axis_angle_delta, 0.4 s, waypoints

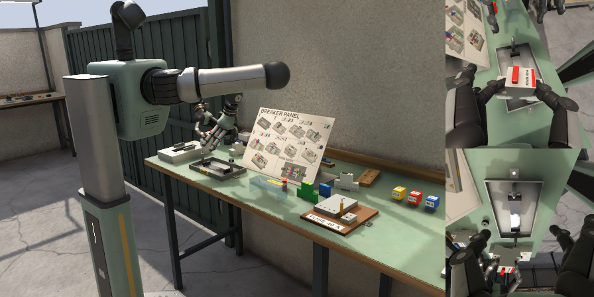R 421 -106 151, -2 31 -95, -100 -3 1, 104, tips 0 -62 145, 23 102 129, 0 60 147, -23 102 129. L 474 49 152, -28 -68 -67, -92 38 0, 38, tips 0 29 144, 23 -79 145, 0 -26 146, -23 -79 145. Base. Camera -629 -1232 603, 65 70 -29, 72 -69 -6

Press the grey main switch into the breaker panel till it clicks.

right position: 0.0 0.0 0.0; rotation: -1.00 -0.05 0.00 0.1; gripper: 10.4; thumb: 0.0 0.0 0.0; index: 0.0 0.0 0.0; middle: 0.0 0.0 0.0; ring: 0.0 0.0 0.0
left position: -2.9 -1.8 -0.7; rotation: -0.53 0.12 0.84 22.3; gripper: 2.3; thumb: 0.0 -3.5 -1.6; index: 0.0 0.0 0.0; middle: 0.0 4.9 -2.9; ring: 0.0 0.0 0.0
base: 0.0 0.0 0.0
